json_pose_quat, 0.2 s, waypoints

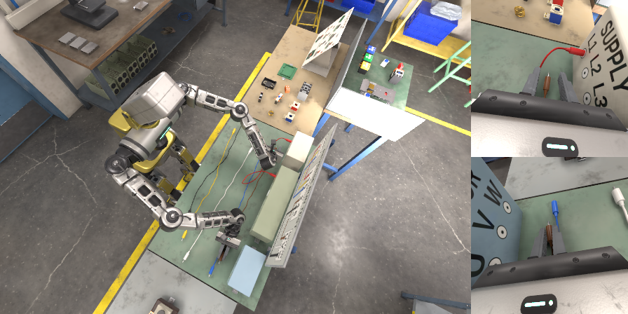R 573 -315 24, 7 -82 -56, -100 -9 0, 12. L 572 325 50, 0 83 -56, 100 0 0, 36. Base. Camera 589 -338 1154, -16 40 -90, 89 46 5
{"right": {"position": [0.573, -0.315, 0.024], "rotation": [0.317, 0.652, -0.597, 0.343], "gripper": 0.012}, "left": {"position": [0.572, 0.325, 0.050], "rotation": [0.333, -0.626, -0.622, -0.333], "gripper": 0.036}, "base": [0.000, 0.000, 0.000]}

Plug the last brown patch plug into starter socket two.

{"right": {"position": [0.573, -0.314, 0.024], "gripper": 0.001}, "left": {"position": [0.573, 0.323, 0.040], "rotation": [0.332, -0.628, -0.619, -0.334], "gripper": 0.020}}
